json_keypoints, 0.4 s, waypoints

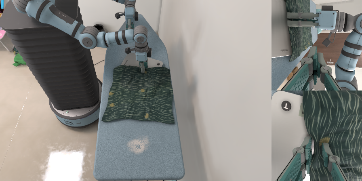R 525 -354 918, 9 0 -100, -28 -96 -3, 20. L 471 -200 1031, -14 -97 -22, -7 -21 98, 0. Camera 379 -1061 1735, 8 56 -82, 99 -14 1
{"right": {"points": [514.3, -354.6, 1037.7, 530.7, -334.8, 918.8, 519.5, -373.4, 917.6]}, "left": {"points": [488.2, -83.9, 1057.2, 470.7, -201.9, 1040.9, 472.2, -197.7, 1021.4]}}

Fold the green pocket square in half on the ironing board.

{"right": {"points": [513.1, -356.3, 1034.3, 528.5, -342.3, 915.5, 521.4, -366.5, 914.4]}, "left": {"points": [488.7, -84.3, 1057.0, 471.1, -202.3, 1040.6, 472.6, -198.2, 1021.1]}}
